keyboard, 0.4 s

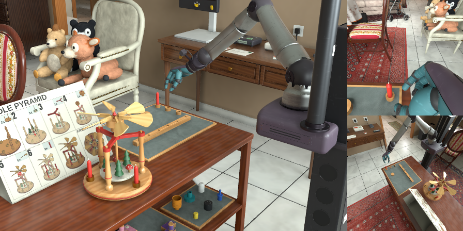R -18 683 1881, -46 84 -28, -53 -1 85, 16, tips 15 25 125, 15 69 126, 7 43 74, -10 41 66, -21 39 59. Base. Camera 790, 0 40 92, 100 -1 0

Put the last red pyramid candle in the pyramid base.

> a19 f19 w5 k1 e2 j1
